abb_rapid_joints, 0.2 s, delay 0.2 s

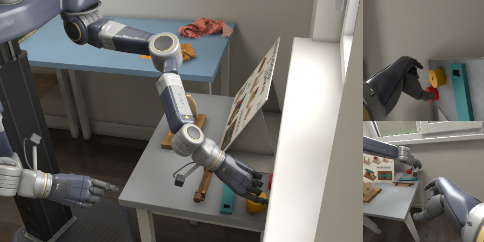R joints -5 1 36 119 59 -92 -8, 406 -162 134, 7 70 -71, 97 11 20, 53, tips 15 0 124, 15 93 125, 6 43 74, -10 41 66, -21 40 59. L joints -1 81 -113 43 38 -51 34, 732 78 65, 35 61 -71, -87 50 0, 55, tips 15 1 124, 15 -94 125, 6 -44 74, -10 -41 65, -21 -39 60. Torso joints 482. Base. Camera 1034 -723 895, -45 69 -57, 86 51 -5
T_ROB_R: MoveAbsJ [-5.3,1.2,36.2,118.9,59.4,-91.8,-8.3], vmax, fine, tool0;
T_ROB_R: g_MoveTo 53.3;
T_ROB_R: Set_thumb [14.7,0.0,124.4];
T_ROB_R: Set_index [14.8,93.3,125.4];
T_ROB_R: Set_middle [6.3,43.3,74.0];
T_ROB_R: Set_ring [-9.6,40.5,65.7];
T_ROB_R: Set_little [-21.0,39.5,58.9];
T_ROB_L: MoveAbsJ [-1.3,80.8,-113.4,42.6,38.0,-50.8,33.5], vmax, fine, tool0;
T_ROB_L: g_MoveTo 54.7;
T_ROB_L: Set_thumb [14.6,0.8,124.5];
T_ROB_L: Set_index [14.6,-94.2,125.5];
T_ROB_L: Set_middle [6.1,-43.7,74.0];
T_ROB_L: Set_ring [-10.0,-40.6,65.5];
T_ROB_L: Set_little [-21.2,-38.8,59.6];
Set_torso [482.2];
Set_base [0.0,0.0,0.0];

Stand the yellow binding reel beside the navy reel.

T_ROB_R: g_MoveTo 53.1;
T_ROB_R: Set_thumb [14.8,-0.4,124.4];
T_ROB_R: Set_index [14.9,92.8,125.4];
T_ROB_R: Set_middle [6.3,43.7,73.4];
T_ROB_R: Set_ring [-9.7,40.5,65.3];
T_ROB_R: Set_little [-20.7,39.6,59.0];
T_ROB_L: MoveAbsJ [-2.8,76.5,-113.8,38.6,34.8,-48.2,35.9], vmax, fine, tool0;
T_ROB_L: g_MoveTo 45.6;
T_ROB_L: Set_thumb [14.8,-6.0,124.5];
T_ROB_L: Set_index [14.7,-87.1,125.5];
T_ROB_L: Set_middle [6.1,-43.7,74.1];
T_ROB_L: Set_ring [-10.0,-40.7,65.6];
T_ROB_L: Set_little [-20.8,-38.8,59.6];
Set_base [-0.1,0.0,0.0];
